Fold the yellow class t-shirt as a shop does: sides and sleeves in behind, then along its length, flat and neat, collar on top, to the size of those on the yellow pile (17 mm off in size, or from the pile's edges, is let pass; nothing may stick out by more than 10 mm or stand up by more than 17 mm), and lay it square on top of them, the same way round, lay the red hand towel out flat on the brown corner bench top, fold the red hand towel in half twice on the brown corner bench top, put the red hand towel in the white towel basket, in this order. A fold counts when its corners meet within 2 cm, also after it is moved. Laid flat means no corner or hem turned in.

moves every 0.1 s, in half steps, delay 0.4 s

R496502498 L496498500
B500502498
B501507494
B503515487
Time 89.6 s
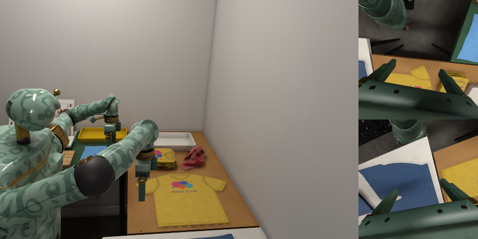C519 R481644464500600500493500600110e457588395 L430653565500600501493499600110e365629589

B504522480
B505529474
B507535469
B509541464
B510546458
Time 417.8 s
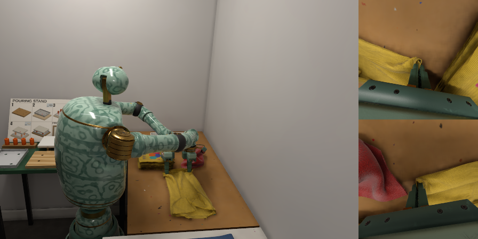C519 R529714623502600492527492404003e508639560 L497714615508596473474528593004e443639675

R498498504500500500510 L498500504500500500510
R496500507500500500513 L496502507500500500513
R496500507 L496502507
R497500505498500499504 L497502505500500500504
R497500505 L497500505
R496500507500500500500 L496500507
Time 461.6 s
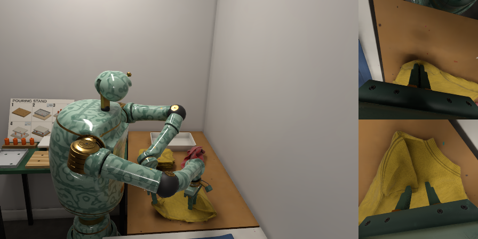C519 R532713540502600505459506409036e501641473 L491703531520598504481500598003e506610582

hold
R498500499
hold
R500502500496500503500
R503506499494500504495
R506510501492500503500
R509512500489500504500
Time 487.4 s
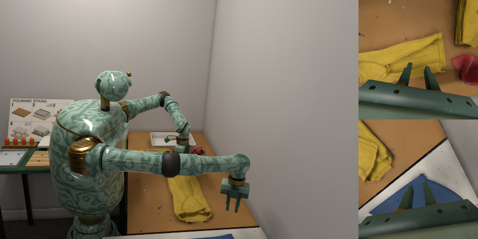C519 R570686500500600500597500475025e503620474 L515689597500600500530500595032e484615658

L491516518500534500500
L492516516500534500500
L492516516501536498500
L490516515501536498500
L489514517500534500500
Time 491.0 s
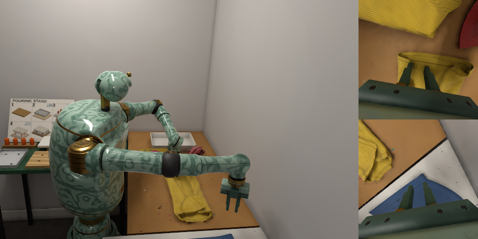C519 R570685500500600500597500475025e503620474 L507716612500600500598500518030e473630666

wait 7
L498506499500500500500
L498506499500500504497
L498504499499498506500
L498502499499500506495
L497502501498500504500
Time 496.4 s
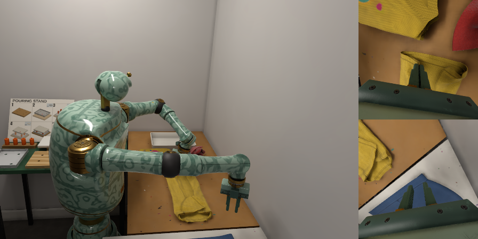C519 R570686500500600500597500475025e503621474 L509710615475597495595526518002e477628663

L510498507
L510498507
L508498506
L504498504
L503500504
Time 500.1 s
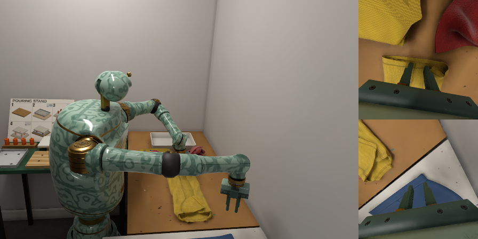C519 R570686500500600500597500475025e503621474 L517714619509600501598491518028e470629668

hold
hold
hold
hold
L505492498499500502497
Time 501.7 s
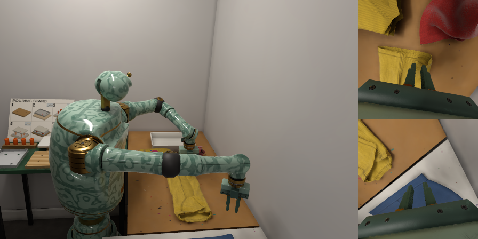C519 R570686500500600500597500475025e503620474 L527704619500600500598500519014e477626664

hold
hold
L496504500500500500505
L494510499500500500513
L490516497
L488520496500500500504e500502500
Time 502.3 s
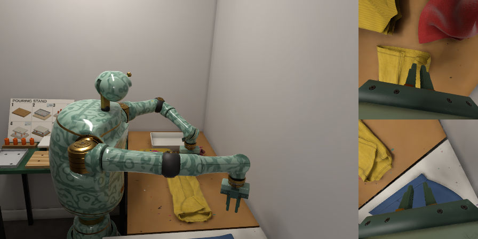C519 R570686500500600500597500475025e503620474 L527704619500600500598500519011e477626664

L488522496e500500500
L490522497
L494520499
L498520499
L500520500
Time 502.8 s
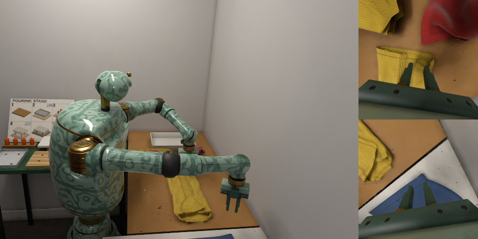C519 R570686500500600500597500475025e503621474 L526708619500600500598500519028e477627664

L500518500
L500516500
L497514501
L498510499
L498506499
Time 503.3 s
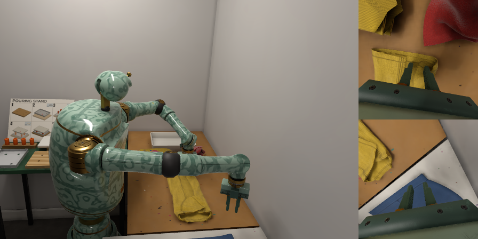C519 R570686500500600500597500475025e503620474 L525714618500600500598500518028e478629663

hold
L497506501
hold
hold
L500506500499500502497
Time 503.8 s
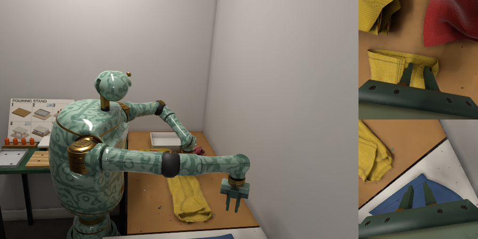C519 R570686500500600500597500475025e503620474 L525716618501600500598499518028e478630662

L500504500500500500504
L500504500
L502502501499500497490
L504502502
L504502502501500498496
L504502502
L504502502501500498496
L504502502499500497500
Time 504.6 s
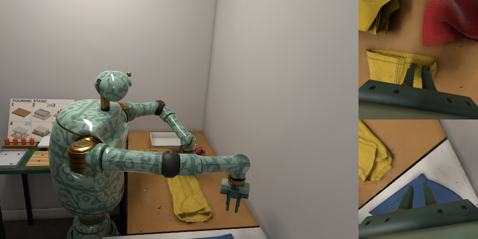C519 R570686500500600500597500475025e503621474 L526716619502600500598498518018e478630663

L504502502500500496497
L504502502
L502502501502500496500
L502502501500500496500
L504502502500498496497
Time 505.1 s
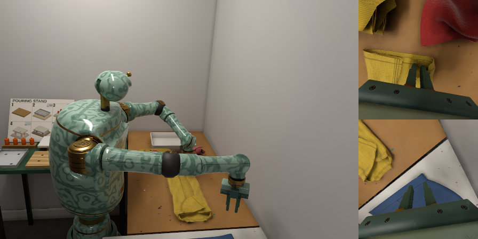C519 R570686500500600500597500475025e503620474 L527716619505600501598495518006e477630663

hold
L502502501501500498500
L502502501
L502502501
L502502501
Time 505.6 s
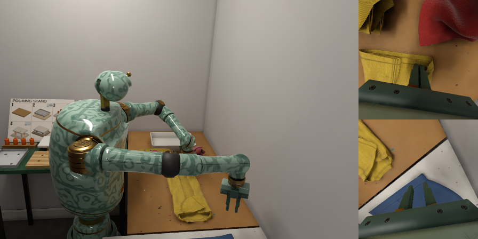C519 R570686500500600500597500475025e503620474 L527716619508600501598492519002e477631663

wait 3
L499500502501500498500
L499498502500500496500
L496494503501500494500
L495490502501500494500
L495488502502500492500
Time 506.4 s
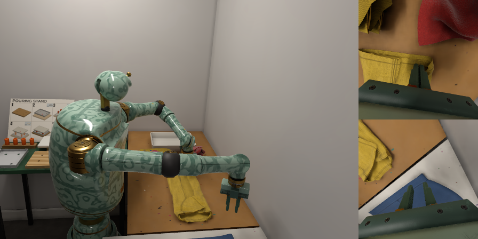C519 R570686500500600500597500475025e503620474 L528716619509600501598491519002e477631663

L495488502502500492500
L496490503501500494500
L497492501
L498494499501500498500
hold
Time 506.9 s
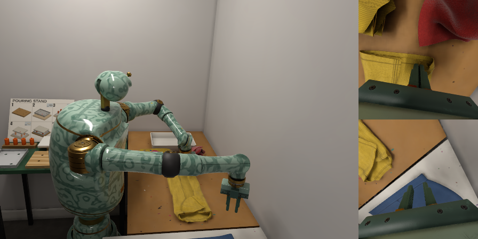C519 R570686500500600500597500475025e503620474 L527714619515599503597485518002e475630665

hold
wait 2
L496498503501500498500
L492496503500500496500
L489494504500500496500
L490492502500500496500
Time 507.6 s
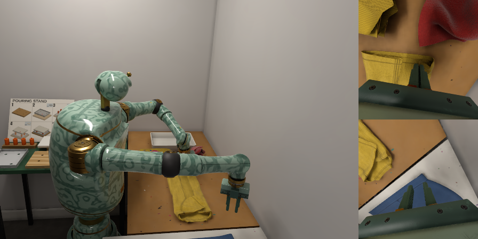C519 R570686500500600500597500475025e503620474 L527713619517598503597483518002e473630666

L489490504503498495500
L487490503503498495500
L487492503501500494500
L487494503
L489494504500500496500
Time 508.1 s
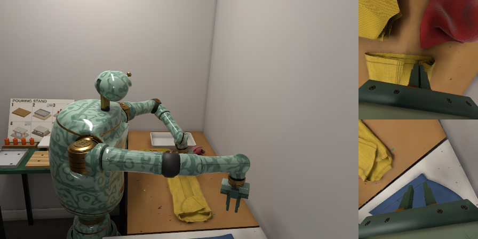C519 R570686500500600500597500475025e503620474 L525711620521598503596479518002e471629667

L492494503
L495496502501500498500
hold
hold
L500502500
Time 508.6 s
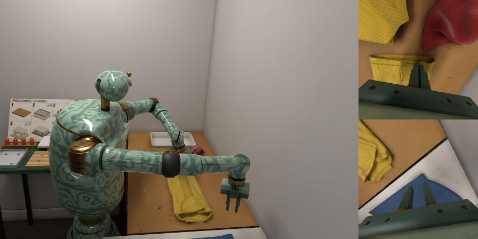C519 R570686500500600500597500475025e503620474 L521710621525597504595475518002e467629670

L500506500499500502500
L503510499499500506500
L504512500498500508500
L504514500498500508500
L501512498497500510500
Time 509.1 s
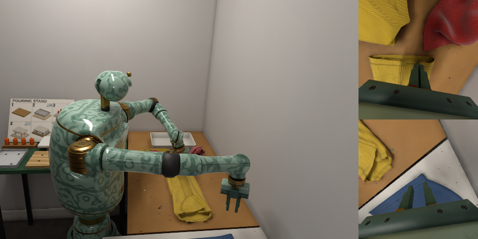C519 R570686500500600500597500475025e503620474 L521710621525597505595475518002e467629670

L498510499499500511500
L499510502498500508500
L500510500498500508500
L500508500498500508500
L498504499499500511500
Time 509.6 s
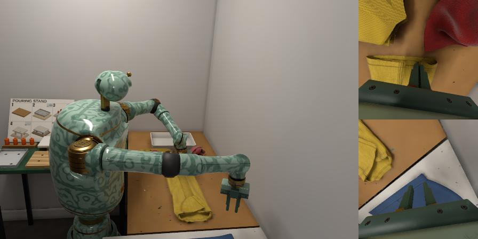C519 R570686500500600500597500475025e503620474 L522713621517599503597483519002e470630668

L498502499499500511510
L498500499499500511505
L494500499498500513510
L492500498497500514500
L492500498496500513518
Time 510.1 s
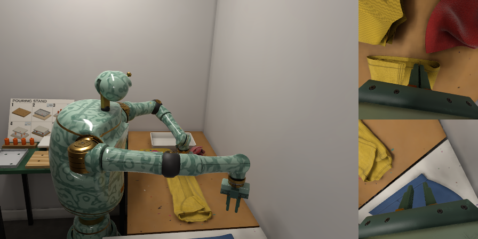C519 R570686500500600500597500475025e503620474 L522716621507600502598492519002e473630666

L492498498496500512500
L490498497499500511506
L490500497499500506500
L491498500500500504500
L493492501
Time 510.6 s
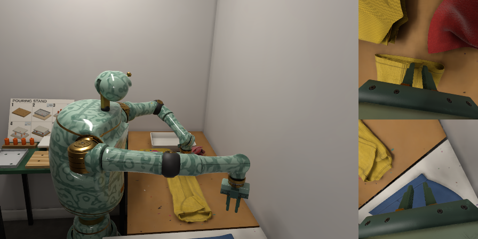C519 R570686500500600500597500475025e503620474 L521715621496600499598504519020e475630665

L498484499
L500472500e498482504
L500466500
L499472502
L500480500
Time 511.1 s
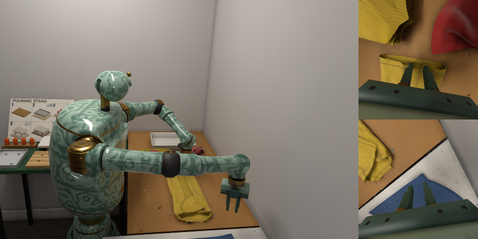C519 R570686500500600500597500475025e503620474 L519714621492600499598508519026e476630664

L500488500
hold
hold
hold
R498498499500502500500 L498498499
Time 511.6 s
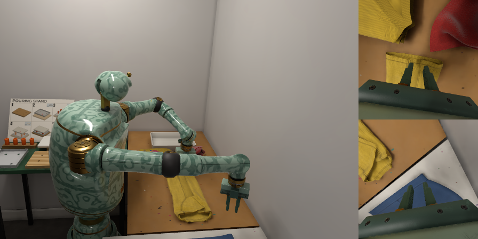C519 R570686500500600500597500475025e503620474 L519708621492600498598508519026e475626665

R496498500500504500500 L499496497500498500500
R494498499500508500500 L498494495500494500500
R492498498500510500500 L499492493500490500500
R490496497500514500500 L499490493502486501500
R488496496500518500500 L498488490503484499500
R485496499500522500500 L499486488503480499500
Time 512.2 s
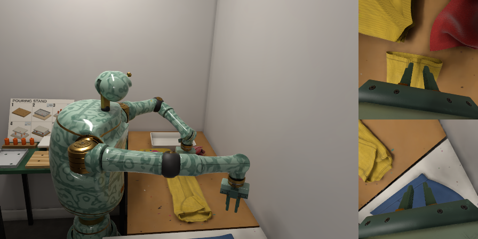C519 R570686500500600500596500472025e503620473 L519707620492600498597508521026e475626665

R483496498500524500503 L500484487501478498500
R483496498500526500500 L501482485501476498500
R481496497500530500500 L499480484503474499503
R479496496500532500500 L499478484503472499500
R479496496500532500500 L500478482503470499500
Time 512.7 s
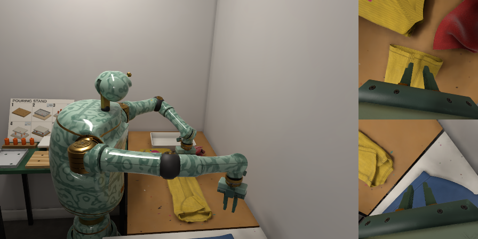C519 R567685499500600500591500458025e503619468 L519704618492600499593508535026e475625665

R479496498500532500500 L498478481503470499500
R477496497500536500500 L498476481503468499500
R475494497500536500500 L498476481501468498500
R475494497500536500500 L499476479501468498500
R475496497500538500500 L499476479503466499500
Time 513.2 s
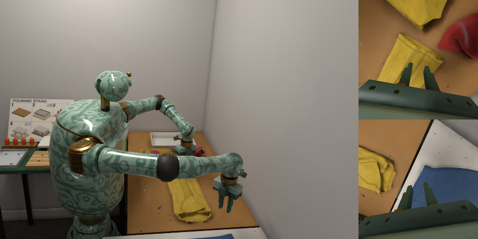C519 R562684499500600500575500434028e501617462 L520699613494600499581505558029e477622664

R477496497502538501503 L501476480503466499500
R477494497502538501500e490506475 L501474480501466498500
R475494497500538500500 L499474479501466498500
R475496497500538500500 L499476479501466498500
R477496497500536500500 L499478479501468498503
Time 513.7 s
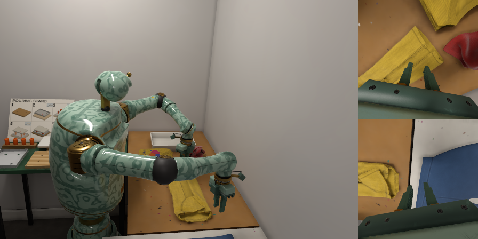C519 R555683498500600500545500410031e499616453 L520692607496600499557503582029e480617661

R479496498500534500500 L499478479501468498500
R479496498500532500500 L500478482500470500500
R479496498500530500500 L499478484500472500500
R479496496500530500500 L499480484501472498500
R482496496499528502500 L499482484501476498500
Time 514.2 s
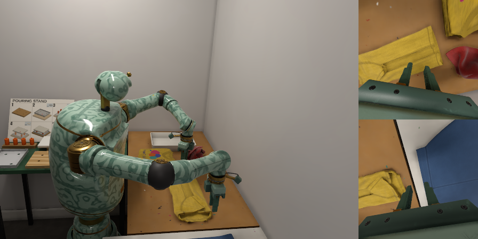C519 R549682497500600500515500401031e497616449 L520686602498600499531501595032e482614660

R483496498501526503500 L498484486501478498500e509480487
R485498499500522500500 L499486488500480500500e505480489
R487498498500518500500 L501486489500482500500
R489496499500516500500 L500488491501486498500
R489498499500514500503 L498492495500488500500
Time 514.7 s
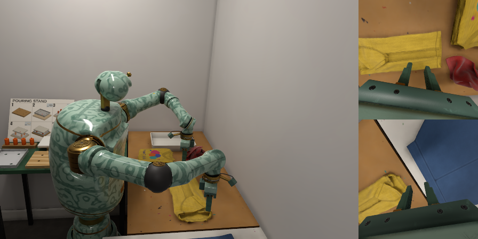C519 R544681496500600499486499401031e495617445 L520681598499600500506500600032e484609657

R494498499500508500500 L500494496500492500500
R496498500500504500500 L499496497500496500500
hold
L498498499
hold
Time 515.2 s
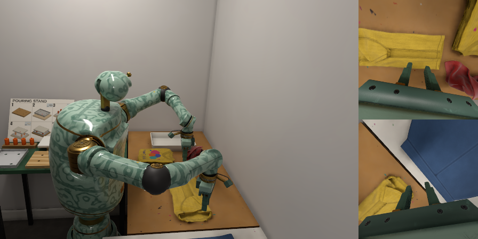C519 R542681496500600500471500404034e494617442 L521678596500600500491500600032e485605655

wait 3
L495502502500498500500
L490504506
L485510513500496500500
L479514514501494498500
L473518518501494498500
L470520521500492500500
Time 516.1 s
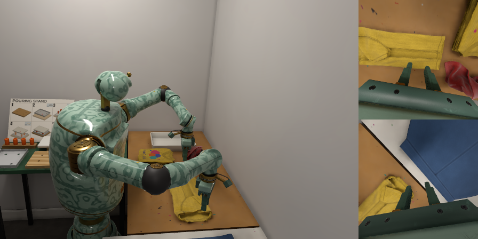C519 R541681496500600500470500405034e494617442 L520678595500600500490500599032e485605654

L466522523500490500500
L466524523500492500500
L467524522500492500500
L467522522500492500497
L472518520500492500500
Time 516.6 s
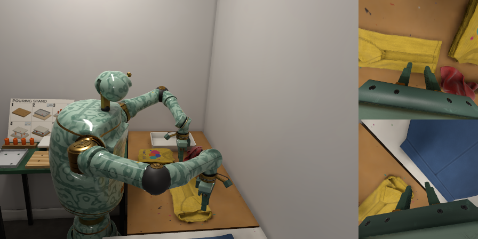C519 R541681496500600500470500405034e494617442 L514682599500600500484500599032e481608659

L476516517502494501500
L483512512502496501500
L488506507
L494502504
hold
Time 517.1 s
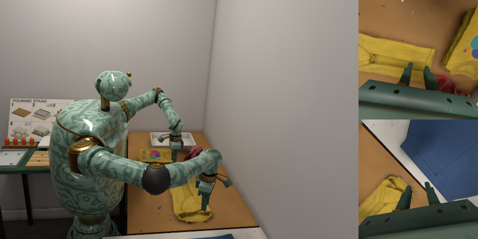C519 R541681496500600500470500405034e494617442 L506689605501600499477501597029e474612665

hold
hold
L501500498
L500500496 B500500502
L501498494 B500501504
L503498490500502500500 B500501505
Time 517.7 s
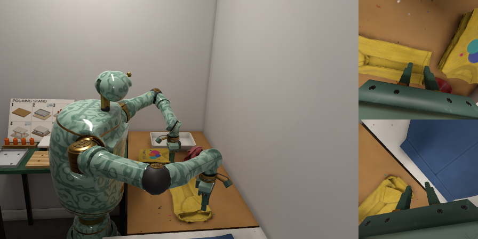C519 R541681496500600500470500405034e494617442 L503691607500600500475500597029e472613667

L505500489 B500501506
L506500487498504499500 B500501508
L506500483 B500502509
L506500483500504500500 B500502511
L508498479500506500500 B500502512
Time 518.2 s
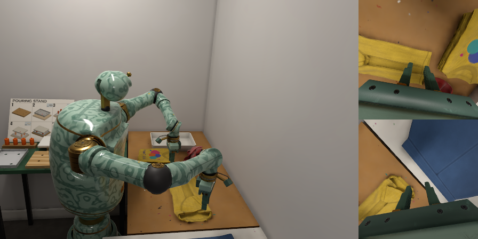C519 R542680498500600500471500404034e494617443 L503691606500600500475500597029e472613667

L509498478500506500500 B501502513
L511498474500506500500 B501503514
L513500473500506500500 B500503516
L513500473498506499500 B500503517
L511498470498508499500 B500503518
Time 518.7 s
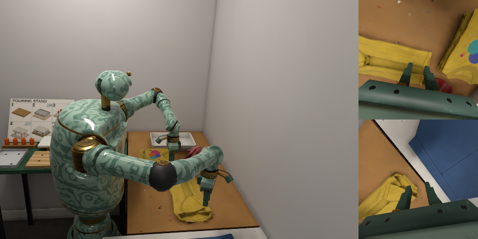C519 R543681504500600500475500403034e498617447 L503691606500600500475500597029e472612667

L512500468500508500500 B500503518
L515500465500508500500 B500503519
L515498465500508500500 B501504520
L515498465500508500500 B501504522
L516500463498508499500 B500504522
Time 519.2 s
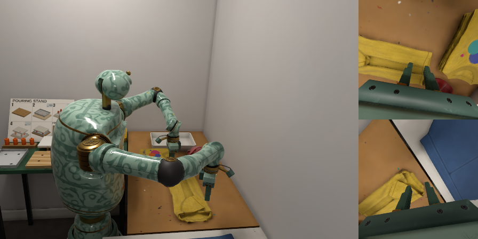C519 R546680514500600500481500402034e504617454 L503691607500600500475500597029e472611666

L517500461498508499500 B500504522
L515498461500510500500 B500504523
L518498460500510500500 B500504524
L518500460498510499500 B500504524
L519500458498510499500 B501504524
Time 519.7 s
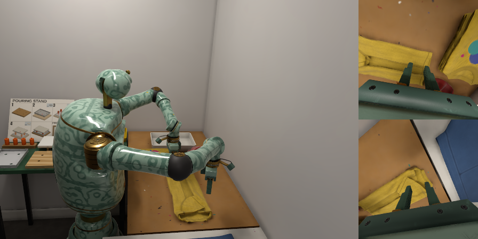C519 R548681528500600500490500401034e512617466 L503691607500600500474500597029e472610665

L516498459500510500500 B501504525
L519498458500510500500 B500504525
L519500458498510499500 B500505525
L517498457498510499500 B500505525
L516498459500510500500 B501504525
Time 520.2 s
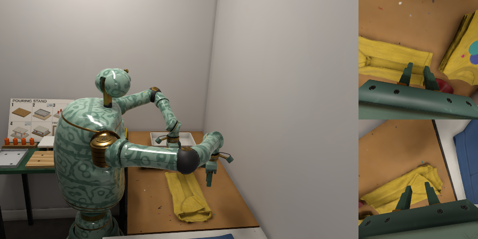C519 R549680542500600500498500400034e517617475 L503691607500600500475500597029e470611664

L519500458500508500500 B501504524
L520500456498508499500 B500504524
L516498459498510499500 B500504524
L515498461500510500500 B500504524
L517500461500508500500 B500504523
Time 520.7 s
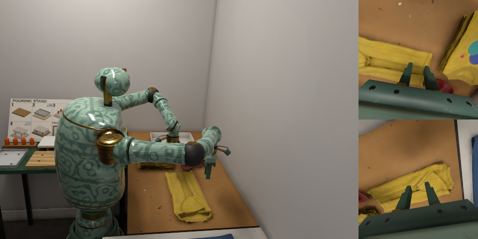C519 R548680557500600500507500400034e523617488 L503691607500600500475500597029e467611663

L516500463498508499500 B501504522
L513498464498510499500 B501504521
L515498465500508500500 B500504521
L514498467500508500500 B500504520
L513498469501508498500 B500503519
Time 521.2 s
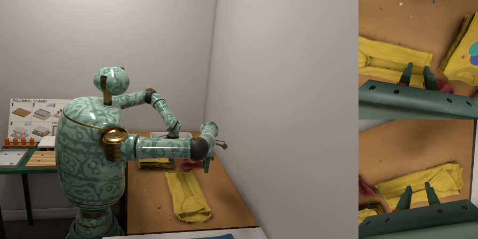C519 R546681572500600500516500401034e528617501 L503691607500600500474500597029e464612661

L513500469500508500500 B500503518
L512500470500506500500 B500503517
L511498474498506499500 B501503515
L510498476498506499500 B501503515
L510500476500504500500 B500502513
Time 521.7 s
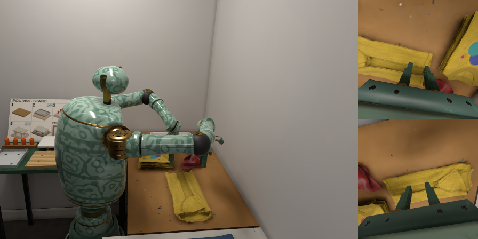C519 R544681585500600500524500403034e531617514 L503691607500600500475500597029e460614659

L508500479500504500500 B500502512
L507498481501504498500 B500502511
L508498484501504498500 B500502510
L506498487500504500500 B500501508
L504498488 B500501507
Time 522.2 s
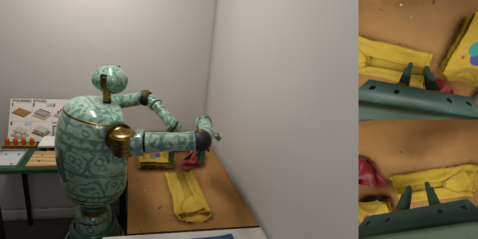C519 R541681594500600500529500404034e533617522 L503691607500600500474500597029e457615658

L503500490500502500500 B500501506
L502500492 B500501504
hold
hold
hold
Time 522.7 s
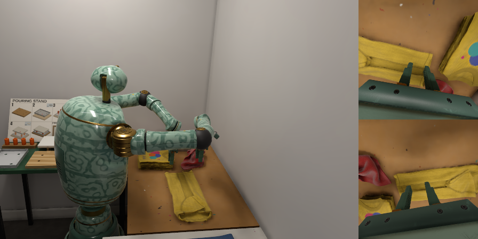C519 R540681598500600500532500405034e533617526 L502691607500600500474500597029e456615657

R498502504 L499502502
R496506507 L498504504
R495512511498500499500 L497508505498500499500
R492518516498502499500 L496512507
R489524522498502499500 L497516510498500499500
